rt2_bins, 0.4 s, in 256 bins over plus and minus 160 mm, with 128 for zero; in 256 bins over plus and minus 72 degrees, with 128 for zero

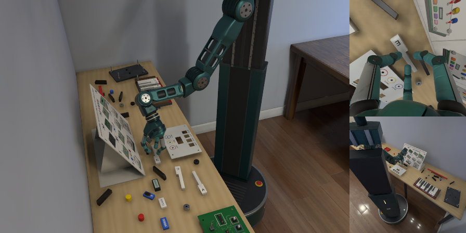R 482 -217 46, 6 -6 -100, -27 -96 4, 31, tips 0 -24 153, 20 12 153, -21 12 153. Base. Camera 1352 354 954, -72 -38 -58, -45 89 -3

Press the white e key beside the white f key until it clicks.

0 120 131 131 134 133 128 202 128 128 128 128 128 128 128 128 128 128 128 128
